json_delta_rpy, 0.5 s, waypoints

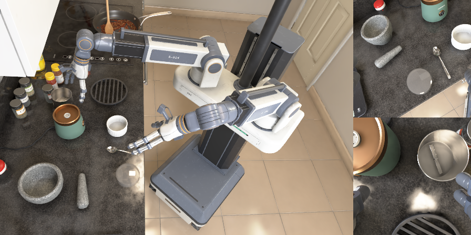R 520 -511 129, 30 -7 -95, -23 -97 0, 106, tips 0 -62 146, 12 61 147, -12 61 147. L 549 -75 272, 37 -62 -69, -93 -24 -29, 126, tips 0 75 145, 12 -74 147, -12 -74 147. Camera 935 250 1033, -54 -31 -78, -64 76 14

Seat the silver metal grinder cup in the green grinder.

{"right": {"position": {"x": 18.4, "y": -39.1, "z": 10.8}, "rotation": {"roll": 0.0, "pitch": -0.5, "yaw": -21.4}, "grip": 0.85, "thumb": {"thumb_x": 0.0, "thumb_y": -1.0, "thumb_z": 0.0}, "index": {"index_x": 0.0, "index_y": 1.1, "index_z": -0.1}, "middle": {"middle_x": 0.0, "middle_y": 1.5, "middle_z": -0.4}}, "left": {"position": {"x": -0.2, "y": -0.1, "z": -0.1}}}
